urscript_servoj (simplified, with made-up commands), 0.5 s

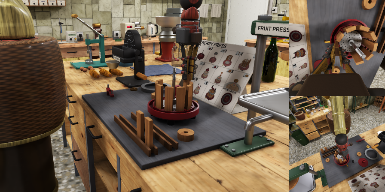R joints 30 36 28 77 0 38 60, 593 -317 998, 0 0 -100, -100 0 0, 11. Torso joints 404. Base. Camera -98 -1048 1234, 53 79 -31, 83 -56 0
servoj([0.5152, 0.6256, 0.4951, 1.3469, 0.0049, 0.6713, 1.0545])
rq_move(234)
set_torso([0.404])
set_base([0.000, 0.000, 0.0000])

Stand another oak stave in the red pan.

servoj([0.5157, 0.6420, 0.4952, 1.3368, 0.0087, 0.6748, 1.0510])
rq_move(255)
